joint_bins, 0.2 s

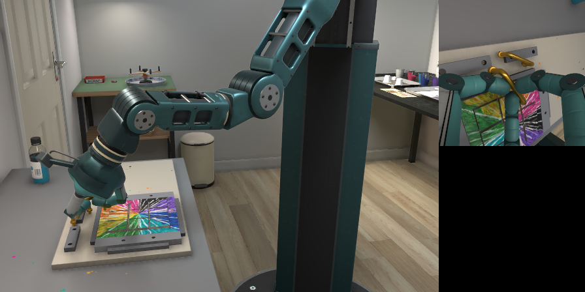R joints 36 32 67 -15 -65 141, 439 -411 777, -38 -50 -78, -93 21 32, 7, tips 0 -11 135, 11 7 135, -10 6 134. Torso joints 613. Base. Camera 1083 68 1150, -90 -29 -32, -30 95 -1

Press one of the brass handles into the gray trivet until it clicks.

132 112 155 114 110 146 0 128 129 128 127 127 128 128 128 128 128 128 128 128
